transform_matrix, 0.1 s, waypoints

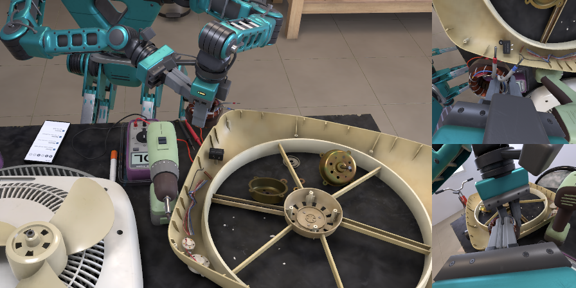R 476 315 190, 43 86 -28, 89 -46 -5, 5. L 510 345 147, -3 -14 -99, 99 -15 -1, 20. Camera 1368 483 869, -73 -9 -68, -15 99 4
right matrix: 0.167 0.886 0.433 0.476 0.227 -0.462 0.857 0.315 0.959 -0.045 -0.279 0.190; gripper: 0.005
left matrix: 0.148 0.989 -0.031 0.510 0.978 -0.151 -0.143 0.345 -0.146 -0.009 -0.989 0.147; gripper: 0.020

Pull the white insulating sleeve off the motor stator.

right matrix: 0.160 0.890 0.426 0.473 0.218 -0.453 0.865 0.310 0.963 -0.045 -0.266 0.210; gripper: 0.000
left matrix: 0.158 0.987 -0.021 0.511 0.980 -0.160 -0.121 0.348 -0.123 -0.002 -0.992 0.141; gripper: 0.000
